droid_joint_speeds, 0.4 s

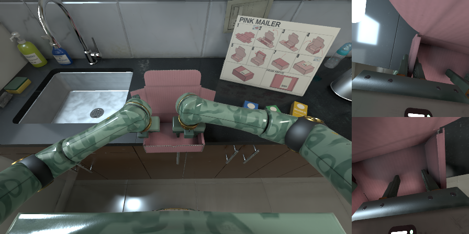R joints 59 20 -80 101 84 -111 113, 416 -44 876, 14 0 -99, 0 -100 0, 57. L joints 38 26 -58 114 68 -122 105, 428 113 889, 33 2 -94, 3 -100 -1, 13. Torso joints 378. Base. Head 0 54. Camera 123 0 1405, 58 0 -81, 0 -100 0

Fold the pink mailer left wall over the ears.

[0.00, 0.00, 0.00, 0.00, 0.00, 0.00, 0.00, 0.47, -0.18, 0.13, -0.28, 0.21, -1.12, 0.48, -0.02, 0.91, 0.000, 0.000, 0.000, 0.000, 0.00, 0.00]
